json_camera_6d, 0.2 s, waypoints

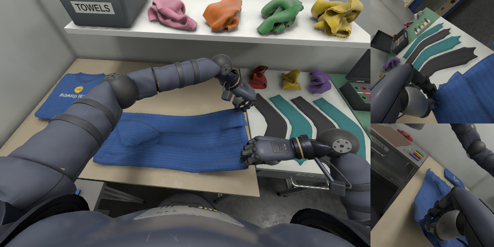R 206 130 476, -31 49 82, -94 -25 -21, 0, tips 14 37 125, 21 52 126, 3 51 126, -12 47 122, -28 49 109. L 229 -57 594, 8 54 84, -99 -4 12, 2, tips 14 -38 124, 21 -55 127, 6 -54 126, -12 -47 121, -28 -49 109. Base. Head 3 57. Camera 600, 0 -54 -84
{"right": {"position": [0.206, 0.130, 0.476], "rotation": [-0.101, 0.838, -0.537, -0.945, -0.250, -0.213], "gripper": 0.000, "thumb": [0.014, 0.037, 0.125], "index": [0.021, 0.052, 0.126], "middle": [0.003, 0.051, 0.126], "ring": [-0.012, 0.047, 0.122], "little": [-0.028, 0.049, 0.109]}, "left": {"position": [0.229, -0.057, 0.594], "rotation": [-0.101, 0.840, -0.533, -0.992, -0.042, 0.122], "gripper": 0.002, "thumb": [0.014, -0.038, 0.124], "index": [0.021, -0.055, 0.127], "middle": [0.006, -0.054, 0.126], "ring": [-0.012, -0.047, 0.121], "little": [-0.028, -0.049, 0.109]}, "base": [0.000, 0.000, 0.000], "head": [0.053, 1.001]}

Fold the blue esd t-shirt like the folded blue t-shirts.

{"right": {"position": [0.216, 0.113, 0.451], "rotation": [-0.101, 0.838, -0.537, -0.897, -0.310, -0.314], "gripper": 0.000, "thumb": [0.020, 0.073, 0.106], "index": [0.019, 0.031, 0.116], "middle": [0.005, 0.040, 0.120], "ring": [-0.012, 0.048, 0.122], "little": [-0.028, 0.050, 0.109]}, "left": {"position": [0.239, -0.074, 0.569], "rotation": [-0.101, 0.839, -0.535, -0.984, -0.003, 0.181], "gripper": 0.000, "thumb": [0.020, -0.072, 0.106], "index": [0.019, -0.032, 0.116], "middle": [0.005, -0.043, 0.120], "ring": [-0.013, -0.048, 0.122], "little": [-0.027, -0.050, 0.109]}, "base": [0.000, 0.000, 0.000], "head": [0.054, 1.001]}
